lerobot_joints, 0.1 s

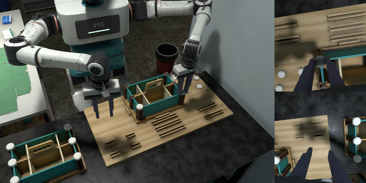R joints 105 19 -96 78 -76 92 -112, 512 -82 217, 0 0 -100, -17 -99 0, 44. L joints 111 64 -114 108 -83 82 47, 433 330 136, 1 0 -100, 9 -100 0, 30. Torso joints 299. Base. Camera 1124 -184 986, -64 25 -72, 34 94 2
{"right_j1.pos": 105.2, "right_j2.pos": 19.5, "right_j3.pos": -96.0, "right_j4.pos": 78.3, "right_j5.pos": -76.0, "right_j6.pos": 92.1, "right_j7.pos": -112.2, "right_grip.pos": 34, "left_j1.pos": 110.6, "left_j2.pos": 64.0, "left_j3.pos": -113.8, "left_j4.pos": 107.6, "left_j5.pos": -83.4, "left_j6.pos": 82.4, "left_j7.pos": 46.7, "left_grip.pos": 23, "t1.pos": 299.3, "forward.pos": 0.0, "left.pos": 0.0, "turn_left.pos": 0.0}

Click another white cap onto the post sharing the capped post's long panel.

{"right_j1.pos": 105.1, "right_j2.pos": 19.2, "right_j3.pos": -96.0, "right_j4.pos": 77.7, "right_j5.pos": -76.0, "right_j6.pos": 92.2, "right_j7.pos": -112.4, "right_grip.pos": 34, "left_j1.pos": 109.6, "left_j2.pos": 63.9, "left_j3.pos": -114.3, "left_j4.pos": 107.2, "left_j5.pos": -83.8, "left_j6.pos": 81.3, "left_j7.pos": 46.4, "left_grip.pos": 0, "t1.pos": 298.5, "forward.pos": 0.0, "left.pos": 0.0, "turn_left.pos": 0.0}
